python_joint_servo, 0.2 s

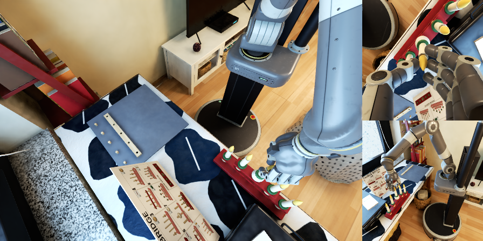R joints -17 23 14 104 -24 62 -9, 522 252 272, 1 0 -100, 89 45 1, 11, tips 0 -17 176, 30 12 177, 0 17 178, -30 12 177. Torso joints 786. Base. Camera 792 100 831, -39 -30 -87, -55 83 -4
arm.servo_j([-0.294, 0.409, 0.252, 1.819, -0.417, 1.080, -0.158])
arm.gripper.move(0.011)
arm.move_thumb(0.000, -0.017, 0.176)
arm.move_index(0.030, 0.012, 0.177)
arm.move_middle(0.000, 0.017, 0.178)
arm.move_ring(-0.030, 0.012, 0.177)
torso.move(0.786)
base.move(0.000, 0.000, 0.000)

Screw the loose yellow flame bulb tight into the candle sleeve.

arm.servo_j([-0.316, 0.411, 0.230, 1.817, -0.407, 1.077, -0.048])
arm.gripper.move(0.000)
arm.move_thumb(0.000, -0.012, 0.174)
arm.move_middle(0.000, 0.012, 0.177)
arm.move_ring(-0.030, 0.013, 0.177)
